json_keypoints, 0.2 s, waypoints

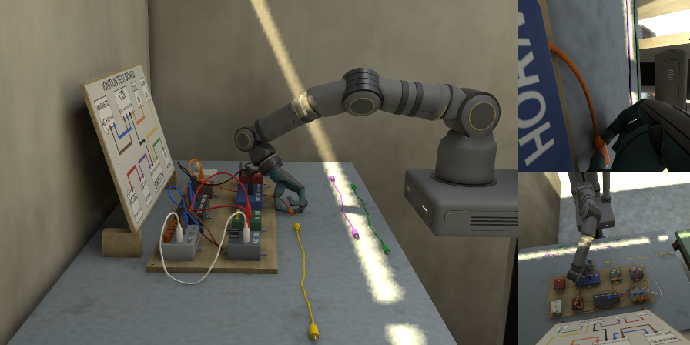R 467 -21 3, 0 57 -82, -99 -14 -10, 5, tips 14 26 91, 15 52 92, 5 37 62. Base. Camera 536 1353 470, 1 -97 -26, -100 -1 1
{"arm": {"points": [467.4, -89.3, 101.4, 479.8, -18.8, 4.2, 454.8, -22.4, 1.7], "thumb": [14.4, 26.3, 90.5], "index": [15.0, 51.7, 91.9], "middle": [5.4, 36.7, 62.3]}, "base": [0.0, 0.0, 0.000]}

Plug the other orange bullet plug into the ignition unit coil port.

{"arm": {"points": [467.2, -90.3, 102.0, 477.9, -20.0, 4.6, 456.3, -23.1, 2.5], "thumb": [14.4, 27.8, 90.5], "index": [15.5, 46.6, 91.9], "middle": [5.4, 36.9, 61.9]}}
